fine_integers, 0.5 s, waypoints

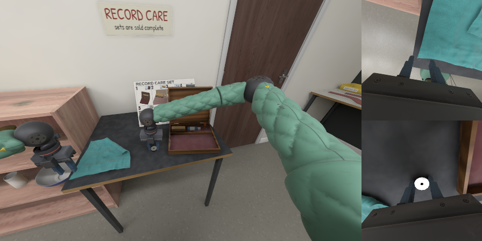R 654 53 13, 0 0 -100, -11 -99 0, 34. L 544 417 55, 0 0 -100, 8 -100 0, 40. Base. Camera 148 -11 533, 81 -15 -56, -18 -98 0
65401,5283,1257,-31348,1780,-1,3446,54431,41710,5549,31377,1191,-56,3958,0,0,0

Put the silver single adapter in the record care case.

65583,4851,3716,-31339,1783,-18,3043,54373,41719,5503,31374,1191,-58,3958,5,-11,-2
